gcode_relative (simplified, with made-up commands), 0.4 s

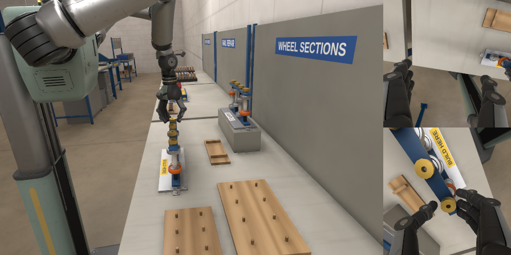R 408 54 175, 1 0 -100, -86 51 -1, 36, tips 0 -28 145, 23 25 146, 0 26 147, -23 26 146. L 425 331 301, 0 0 -100, 0 -100 0, 126, tips 0 76 145, 23 -74 147, 0 -74 147, -23 -74 147. Base. Camera 332 -915 488, 15 93 -35, 98 -17 -5

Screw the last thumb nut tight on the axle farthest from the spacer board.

T1 G91 G1 X0.3 Y1.8 Z0.2 A0.0 B0.2 C50.4 S36.2
